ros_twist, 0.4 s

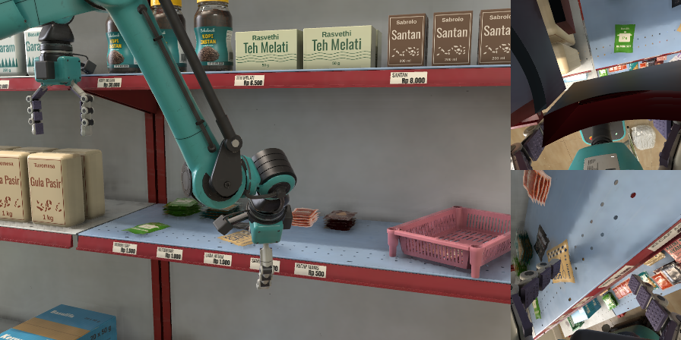R 587 -498 605, 57 31 -76, -66 -38 -65, 116. L 540 -72 843, 0 0 -100, 0 -100 0, 116. Camera -349 -863 935, 92 36 -15, 37 -93 -1

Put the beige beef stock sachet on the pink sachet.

right_twist: {linear: {x: -0.033, y: 0.010, z: -0.036}, angular: {x: 0.06, y: -0.08, z: 0.02}}
right_gripper: {position: 0.116}
left_twist: {linear: {x: 0.000, y: 0.000, z: 0.000}, angular: {x: 0.00, y: 0.00, z: 0.00}}
left_gripper: {position: 0.116}
